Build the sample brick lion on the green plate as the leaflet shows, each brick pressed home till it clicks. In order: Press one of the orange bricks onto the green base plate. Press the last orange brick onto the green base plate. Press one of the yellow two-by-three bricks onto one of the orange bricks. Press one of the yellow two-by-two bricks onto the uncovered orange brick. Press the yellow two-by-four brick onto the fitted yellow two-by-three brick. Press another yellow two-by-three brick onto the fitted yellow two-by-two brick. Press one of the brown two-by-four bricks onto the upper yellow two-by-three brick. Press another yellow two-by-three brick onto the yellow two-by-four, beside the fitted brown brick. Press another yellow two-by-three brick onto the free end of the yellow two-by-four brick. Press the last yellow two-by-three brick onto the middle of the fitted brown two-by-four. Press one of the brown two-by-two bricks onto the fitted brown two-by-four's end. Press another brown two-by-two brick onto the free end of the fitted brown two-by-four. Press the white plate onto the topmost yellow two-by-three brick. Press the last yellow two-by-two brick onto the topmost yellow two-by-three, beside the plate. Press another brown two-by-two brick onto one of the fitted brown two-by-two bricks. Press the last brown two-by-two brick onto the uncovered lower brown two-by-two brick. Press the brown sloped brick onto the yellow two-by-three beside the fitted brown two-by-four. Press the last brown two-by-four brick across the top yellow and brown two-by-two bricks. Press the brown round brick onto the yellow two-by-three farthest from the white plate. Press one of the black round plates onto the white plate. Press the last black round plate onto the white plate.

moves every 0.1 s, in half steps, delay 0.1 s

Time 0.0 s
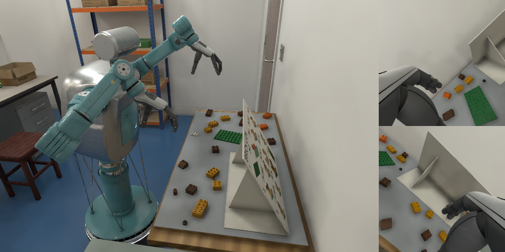C528 R471602446500600500598500480096t515488623i521606624m504606625e405590404 L517578530500600500402500520096t515512623i521394624m504394625e485554604

hold
R500494500 L498494501e505506496
R498480501e505492503 L496478501e509508490
R496464501499500498500e508482504 L496462501499500498500e510502486
R496450501e511474507 L496450499e506494481
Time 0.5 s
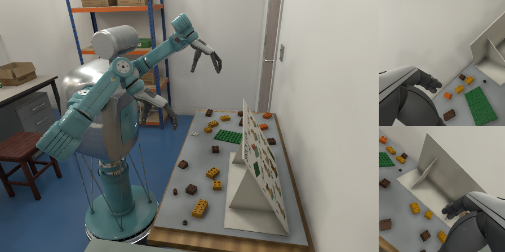C528 R470597446500600500598500480096t515488623i521606624m504606625e406588404 L517573530501600500402501520096t515512623i521394624m504394625e487554603

R498444501e515468508 L497446499e501488477
R502456499e511472507 L502456499e498486482
R502466499e504474507 L502466499e498486488
R500462500e503470508 L502462499e497482486
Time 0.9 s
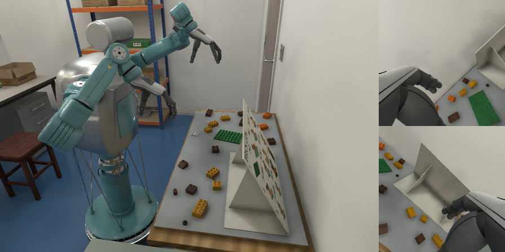C528 R470587446501600500598500480096t515488623i521606624m504606625e408582406 L516563530501600500402501520096t515512623i521394624m504394625e486551599

R500458500e504466507 L502460499e499482484
R502466499501500502500e504472507 L504468499501500502500e498492482
R504484499e500482506 L504486501e502506482
R504496499 L504498499e504514486
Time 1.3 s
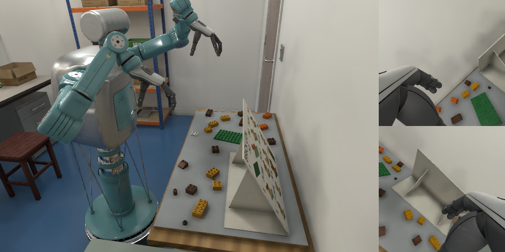C528 R471580446500600500598500480096t515488623i521606624m504606625e408576407 L517557530500600500402500520096t515512623i521394624m504394625e486550595

hold
hold
hold
hold
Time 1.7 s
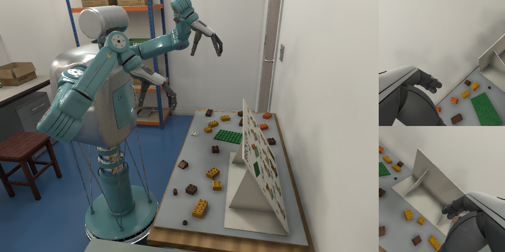C528 R471581446500600500598500480096t515488623i521606624m504606625e408576407 L517557530500600500402500520096t515512623i521394624m504394625e487551594

B504499496
B514494485
B528488470
B540482457
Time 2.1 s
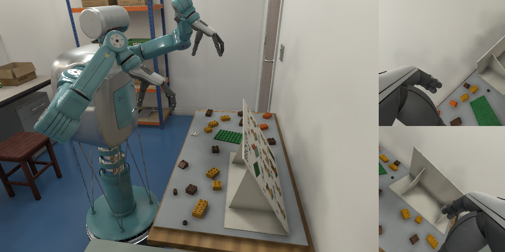C528 R471580439500600500597500476096t515488623i521606624m504606625e407576403 L521557521500600499403500525096t515512623i521394624m504394625e494551586

B547479449
B549478447
B545479450
B537483459
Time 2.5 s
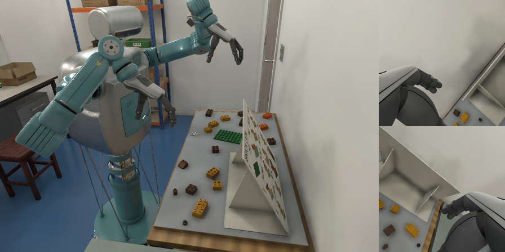C528 R472581412500600500592500461096t515488623i521606624m504606625e403576387 L535557484500600500408500540096t515512623i521394624m504394625e517551554

B525489472
B511495488
hold
hold
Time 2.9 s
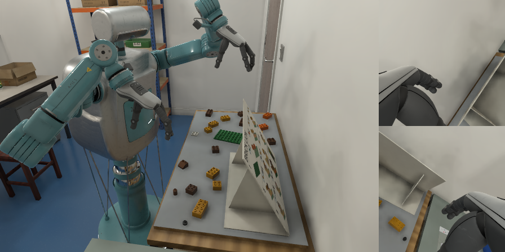C528 R471581403500600501590500456096t515488623i521606624m504606625e401576381 L537557472500600500410500544096t515512623i521394624m504394625e524551542

hold
hold
hold
hold
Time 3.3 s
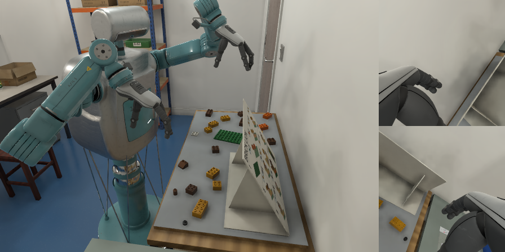C528 R471581403500600500590500456096t515488623i521606624m504606625e401576382 L537557473500600500410500544096t515512623i521394624m504394625e524551543

R488518496t500502501i500498501m500498500 L497512499503492512500t500498501i500502501m500502500e497496495
R478538488500498500500t500507501i500493501m500492500 L495524496505484523500t500493501i500507501m500508500e495488496
R466554481500488500500t500511501i500489501m500488500 L493532497506478532500t500489501i500511501m500512500e494484494
R459560481500480500500t500512500i500487500m500488500 L494532502506472534500t500488500i500513500m500512500e494484494
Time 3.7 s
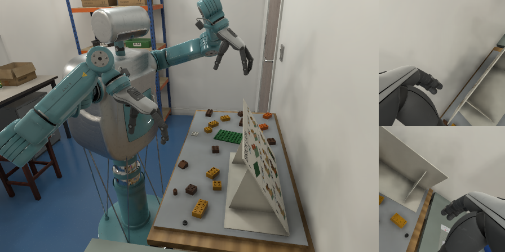C528 R467588401500600500591500459088t515495624i521598626m504599625e388576383 L536561472485599502407485535089t515505624i521402626m504401625e523549542

R457564482500476500500t500512500i500489500m500488500 L494534506506466539500t500488500i500511500m500512500e493484497
R457562482500474500500t500512500i500489500m500488500 L496532508506462539500t500488500i500511500m500512500e493480500
R462558482500478500500t500514500i500488500m500488500 L500530507507460536500t500486500i500512500m500512500e491478501
R467550483501482497500t500507500i500493500 L503524508505458533500t500493500i500507500e494484502
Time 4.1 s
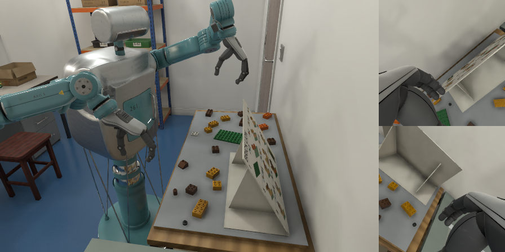C528 R457602397499600500597501477054t515512624i521581626m504582625e363558393 L534569474455589498411456504054t515488624i521419625m504418625e521545541

R474542486t500510500i500495500m500497500 L504520507504456531500t500490500i500505500m500503500e494486499
R479530490500496500500t500499500m500498500 L507514507503456529500t499500500m500502500e496488501
R488518496t500503500i500497500m500496500 L508512509504454528500t500497500i500503500m500504500e496492501
Rt501511498i500491499m500494499 L510510508504454528500t501489498i500509499m500506499e494490499
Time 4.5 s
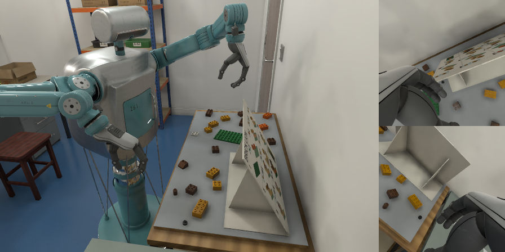C528 R454608395500600500598500481046t515516624i521577626m504578625e358554398 L535571475440578482426437475046t515484624i521423626m504422625e520543541

Rt500501500i500498500m500498500 L513508506502454525500t500499500i500502500m500502500e495488503
Rt500507499i500495499m500497499 L515506505501454523500t500492499i500506499m500504499e499496503
Rt499496500i500503500m500501500 L519504507501452523500t499505501i500497501m500499501e503508505
Rt500497500 L522502507499452524500i500497500m500499500e508512504
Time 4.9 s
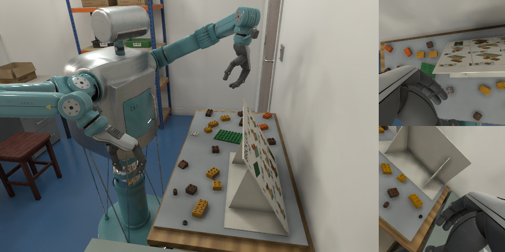C528 R454608395500600500598500480039t515521624i521574625m504575625e358554398 L538572475437567461452426453039t515479624i521426625m504425625e520542542

L525500505498452523500
Rt500498501 L525498505499454520500t500502500
L525496505499454520500
L528494506498456518500
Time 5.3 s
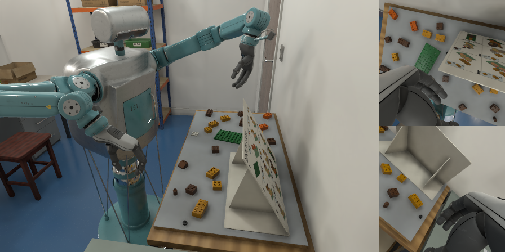C528 R454608395500600500598500480043t515517624i521576625m504576625e358554398 L543571475443558441479421443044t515483624i521424625m504424625e522544543

L527496504497462514500
L521498503498472511500
L510500501499484506500
L503500501
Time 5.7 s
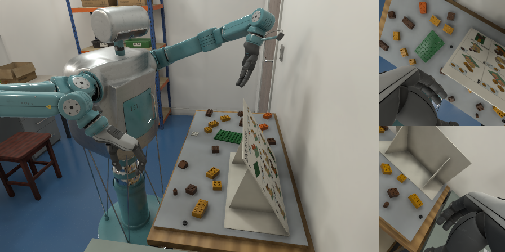C528 R454608395500600500598500480043t515518625i521576625m504576625e358554398 L548570475453552429498419441044t515483624i521424625m504424625e523546545

L500500500500500500500
hold
L500500500
L502502503t500503500i500497500m500497500
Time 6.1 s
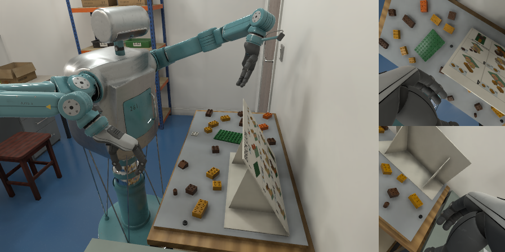C528 R454608395500600500598500480043t515518625i521576625m504576625e358554398 L548570475453552429498419441044t515483624i521424625m504424625e523546545

L511514521502502499500t500508500i500492500m500492500
L525528541505502497500i500493500
L538540561511506495500
L545546573518512491500
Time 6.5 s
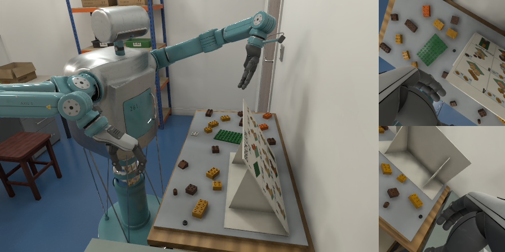C528 R454608395500600500598500480043t515518625i521576625m504576625e358554398 L554577486452558434494423437059t515490624i521417625m504416625e525548550

L550554580522514486500e505506518
L554558586523516485500
L556558590522516483500
L555560588524514482500
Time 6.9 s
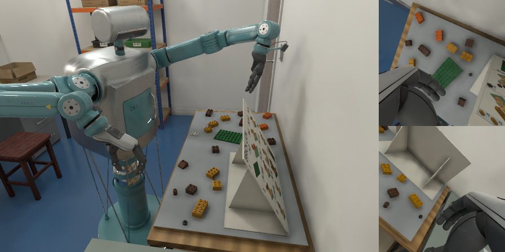C528 R454608395500600500598500480043t515518625i521576625m504576625e358554398 L565590505453573450478435427059t515490624i521416625m504416625e526551554

L554560586523516480500
L554560589523516480500
L555560591520514480500e505510544
L554560589519514478500
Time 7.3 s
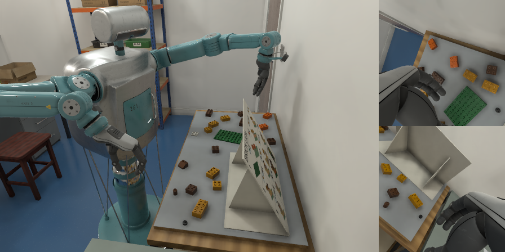C528 R454608395500600500598500480043t515518625i521576625m504576625e358554398 L578604525460586468461452421059t515490624i521416625m504416625e528554562

L554558589519516478500
L553560587518516476500
L554562589518516476500
L552562590515516476500
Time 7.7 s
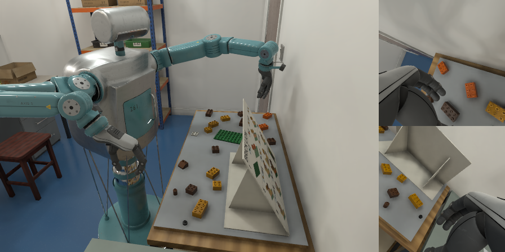C528 R454608395500600500598500480043t515518625i521576625m504576625e358554398 L588615542470594482447468422059t515490624i521416625m504416625e529558573

L552562590514514474500
L551560589514514474500e493520548
L549560585512514475500e495518539
L546556577511514476500e492524539
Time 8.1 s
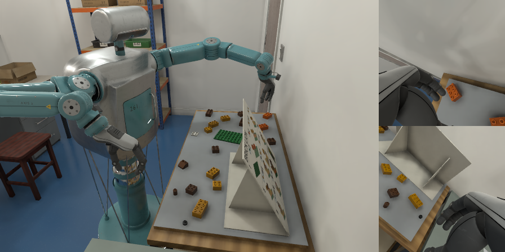C528 R454608395500600500598500480043t515518625i521576625m504576625e358554398 L600628561486599494434487426059t515490624i521416625m504416625e527563583

L538556566507512478500e494532535
L530554552507510481500e495528525
L519550536504506488500e498524511
L510542519503502493500
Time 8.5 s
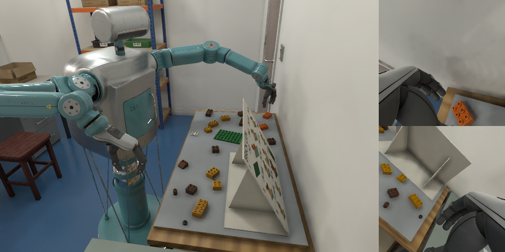C528 R454608395500600500598500480043t515518625i521576625m504576625e358554398 L607640573499600500428499431059t515490624i521416625m504416625e526569588

L504526507
hold
hold
hold
hold
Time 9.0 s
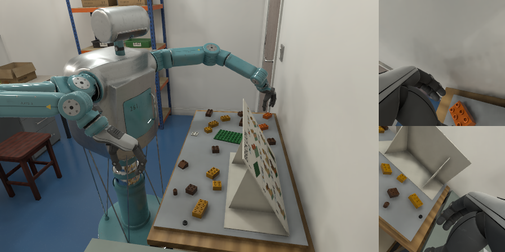C528 R454608395500600500598500480043t515518625i521576625m504576625e358554398 L607643574500600500428500431059t515490624i521416625m504416625e527571588

L503516501
L506532501499502498500
L506540501
L503538501
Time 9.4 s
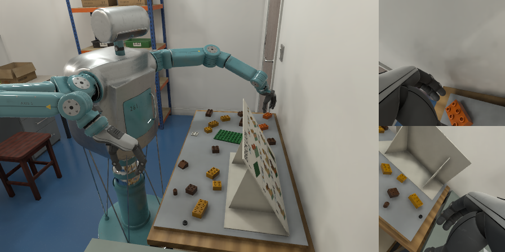C528 R454608395500600500598500480043t515518625i521576625m504576625e358554398 L608649574500600500427500431059t515490624i521416625m504416625e527574586

L500532500
L500526500t501496500i500503500m500503500
L500516500t501494500i500505500m500505500
L500508500i500505500
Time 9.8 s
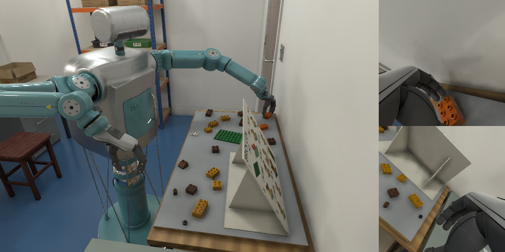C528 R454608395500600500598500480043t515518625i521576625m504576625e358554398 L608654574501600500427500431052t515486624i521420625m504419625e527578584

Lt500495500i500505500m500505500
Lt500496500i500505500m500505500
Lt500496500i500505500
L500498500t500501500i500499500m500501500
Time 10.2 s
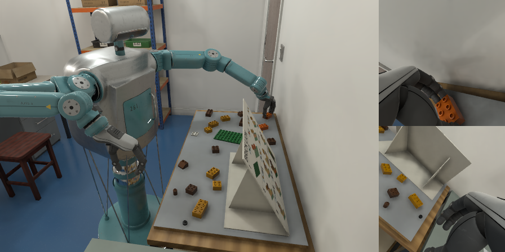C528 R454608395500600500598500480043t515518625i521576625m504576625e358554398 L608654574501600500427500431045t515484625i521424625m504424625e527578584

L498478497498502501500t500492499i500504500m500502500
L495456492500506500500t501482497i500510498m500504499
L480448477500518500500t502475494i500516497m500507498e491456534
L463456458500530500500m500508498
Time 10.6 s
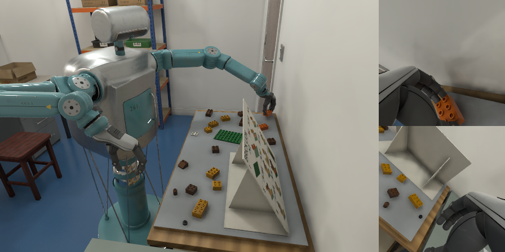C528 R454608395500600500598500480043t515518625i521576625m504576625e358554398 L606647572501600500423500436043t515482624i521424625m504424625e526572589

L445470438500540500500t502476494i499517496m500510498
L432484422501546502500
L424494413501550502500
L422498410500552500500e490490521
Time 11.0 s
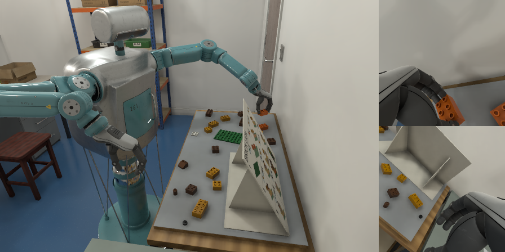C528 R454608395500600500598500480043t515518625i521576625m504576625e358554398 L593643556501600500407501464042t516482624i521425625m504424625e523567598

L422502410498552501500e493486512
L423502412498552501500
L423500412500552500500
L423500412500550500500
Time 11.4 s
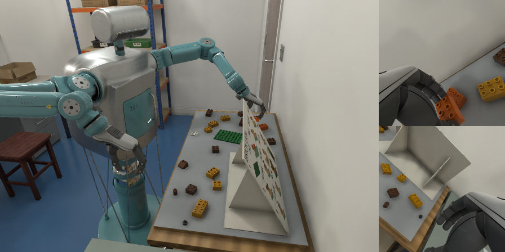C528 R454608395500600500598500480043t515518625i521576625m504576625e358554398 L576643537501600500400501502042t516482624i521425625m504424625e522566599

L428502416499548503500e508496483
L435506423499544503500e511494476
L443512435500540500500e511500476
L453520447500532500500e510506479
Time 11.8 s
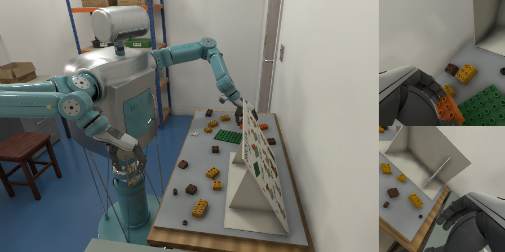C528 R454608395500600500598500480043t515518625i521576625m504576625e358554398 L560645520501600500407501537042t516482624i521425625m504424625e524565595

L470528465498520501500
L485534484498510501500
L496524493
hold
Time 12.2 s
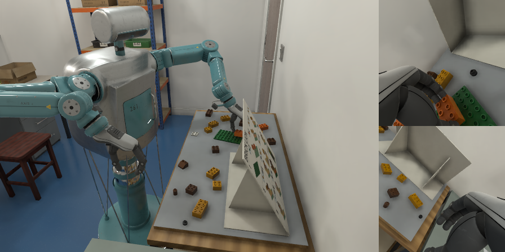C528 R454608395500600500598500480043t515518625i521576625m504576625e358554398 L557650516501600500410501544042t516482624i521425625m504424625e525568592

hold
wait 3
L499500503
hold
hold
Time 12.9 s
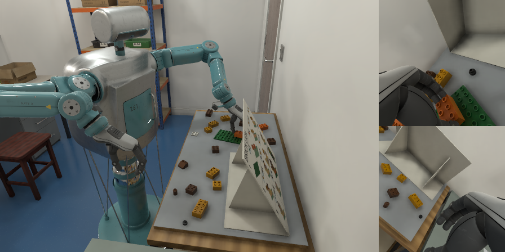C528 R454608395500600500598500480043t515518625i521576625m504576625e358554398 L557650516501600499410501544042t516482624i521425625m504424625e525568592

hold
L502504499502500499500
L502510496502502499500
hold
hold
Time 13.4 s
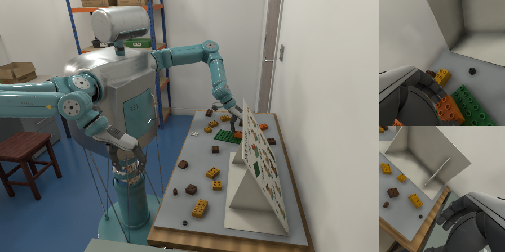C528 R454608395500600500598500480043t515518625i521576625m504576625e358554398 L558651516501600500410501544042t516482624i521425625m504424625e525569591

hold
L500504500
L500510500t501476494
L500514500
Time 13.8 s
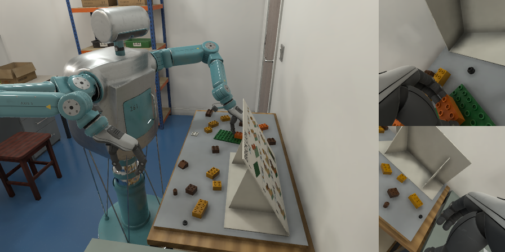C528 R454608395500600500598500480043t515518625i521576625m504576625e358554398 L558652516501600500410501544042t515482624i521425625m504425625e525570591

L500516500
L501522502
L499526503500500500500
L499524503
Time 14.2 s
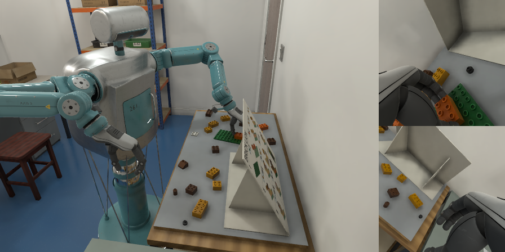C528 R453608395500600500598500480043t515518625i521576625m504576625e358554398 L558653515502600499410502544042t515483624i521426625m504426625e526571591

hold
L499520503
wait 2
L501522504499500506500
L502524506496500508500
L502522506497500507500
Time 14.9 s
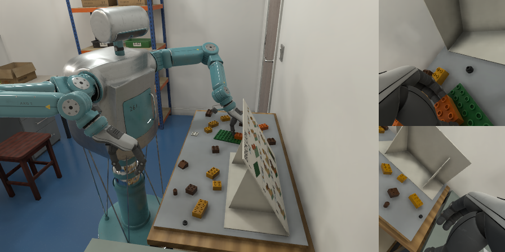C528 R453608395500600500598500480043t515518625i521576625m504576625e358554398 L558654515501600498410501544042t515483624i521426624m504426625e525571591

hold
L501520504
hold
L501518504
L501510504
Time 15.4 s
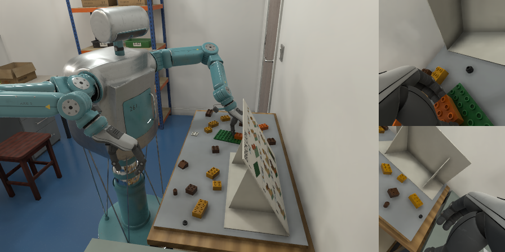C528 R453608395500600500598500480043t515518625i521576625m504576625e358554398 L558654516499600497410501544042t515483624i521426624m504426625e525571592

L501504504
L499502503
Lt501480496i500511498m500505498
L499502503t500493499i500504499m500502499e501494497
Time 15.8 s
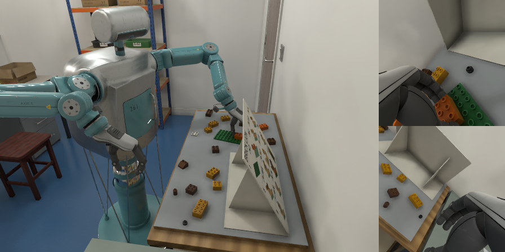C528 R454608395500600500598500480043t515518625i521576625m504576625e358554398 L558654516499600497410500544042t515483624i521426625m504426625e525571592

L499500503t500501500i500499500m500499500
L501498502t500502500
L501494502t500502500i500499500m500499500
L508476504500504500500t500502500i500498500m500498500
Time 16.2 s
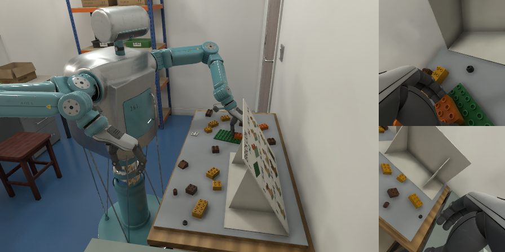C528 R454608395500600500598500480043t515518625i521576625m504576625e358554398 L558653516498600497410500544047t515486624i521424625m504424625e525570592

L517458511500508500500t500498500i500499501m500500501e488490529
L533456524500520500500t500491499i500504500m500502500
L547466539503532501500t501483498i500509499m500506499e483488535
L556474542502538499500t500499500i500501500m500501500e483490533
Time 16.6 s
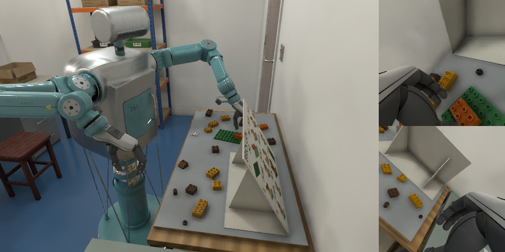C528 R454608395500600500598500480043t515518625i521576625m504576625e358554398 L564645521498600498417499556036t515478623i521427625m504426625e522567599

L557480544500540500500i500497501m500499500e488494522
L557484544502540499500
L559484543501538497500
L558486541501538497500e499534503
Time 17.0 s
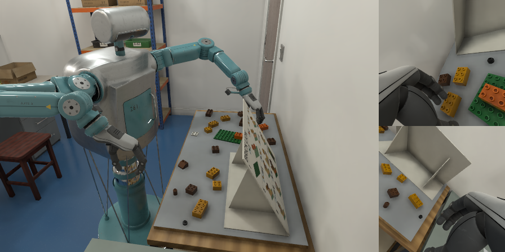C528 R454608395500600500598500480043t515518625i521576625m504576625e358554398 L577641530498600499436499577042t515482624i521425626m504425625e520567602

L557490544501540497500e504546495
L557496546502540499500
L552504540501536497500
L536518526501524497500
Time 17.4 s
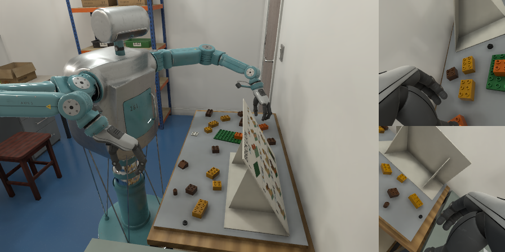C528 R454608395500600500598500480043t515518625i521576625m504576625e358554398 L589640539499600500460500592042t515482624i521425626m504425625e523575598

L520528516502512499500
L510518508
hold
hold
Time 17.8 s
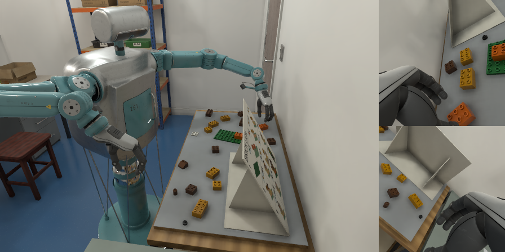C528 R454608395500600500598500480043t515518625i521576625m504576625e358554398 L592643542500600500465500594042t515482624i521425626m504425625e524578594

L501516497499500498500
L501534494
L501542494500502500500
L502538499
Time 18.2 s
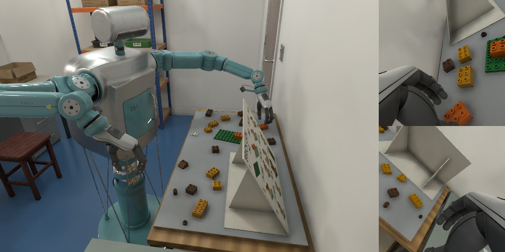C528 R454608395500600500598500480043t515518625i521576625m504576625e358554398 L592650541500600500466500594042t515482624i521425626m504425625e524582593

L500532500
L500526500t500497500i500504499m500502500
L500516500t500495500i500506499m500504500
L500508500i500505500m500504500
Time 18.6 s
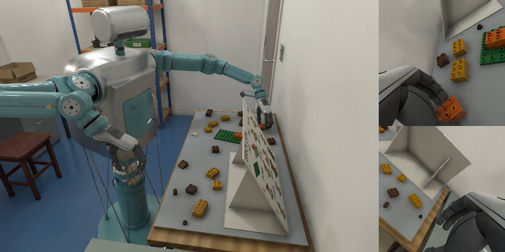C528 R454608395500600500598500480043t515518625i521576625m504576625e358554398 L592655541500600500466500594038t515480624i521428625m504427625e524585591

L500504500t500496500i500503500m500504500
Lt500497500i500503500m500504500
Lt500497500i500504500m500504500
L497496499t500497500m500504500
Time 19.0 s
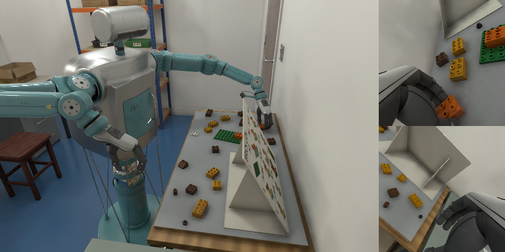C528 R454608395500600500598500480043t515518625i521576625m504576625e358554398 L592655541500600500466500594030t515476624i521432625m504431625e524585591

L492480498500502500500t500502500i500499500m500502500
L481462496500506500500t501492499i500504499
L457460490500516500500t501482495i500510497m500504498e490468535
L433470482500530500500t502475493i500515496m500507498e486472538
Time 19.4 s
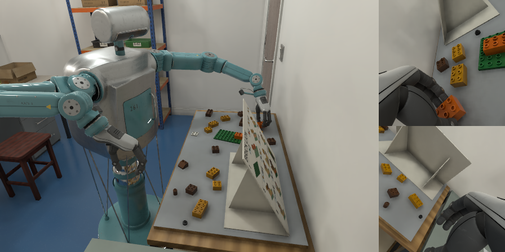C528 R454608395500600500598500480043t515518625i521576625m504576625e358554398 L585648539500600500474500596027t515474624i521433625m504432625e523581596

L411480474500540500500t502478493m500507497
L398486471498546501500t502478493i499516495m500509497
L392488470498550501500
L389490470499550503500
